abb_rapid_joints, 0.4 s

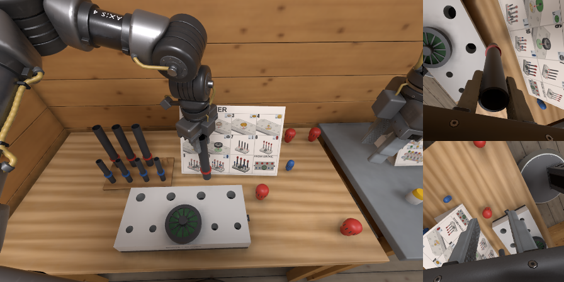R joints 144 38 -118 125 -73 37 91, 410 -269 426, 1 0 -100, -99 14 -1, 40. L joints 115 15 -107 111 -69 14 67, 488 91 296, 9 -5 -99, 87 -48 10, 31. Torso joints 820. Base. Camera 130 11 696, 68 10 -73, 14 -99 0
T_ROB_R: MoveAbsJ [144.1,38.5,-118.2,125.5,-72.8,37.5,90.6], vmax, fine, tool0;
T_ROB_R: g_MoveTo 40.4;
T_ROB_L: MoveAbsJ [115.3,15.4,-107.3,111.0,-69.0,13.8,66.8], vmax, fine, tool0;
T_ROB_L: g_MoveTo 31.2;
Set_torso [819.6];
Set_base [0.0,0.0,0.0];

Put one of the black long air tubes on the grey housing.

T_ROB_R: MoveAbsJ [144.0,38.5,-118.2,125.6,-72.7,37.3,90.7], vmax, fine, tool0;
T_ROB_L: MoveAbsJ [114.5,5.6,-103.5,113.8,-67.6,10.6,79.9], vmax, fine, tool0;
T_ROB_L: g_MoveTo 0.0;
Set_torso [820.6];
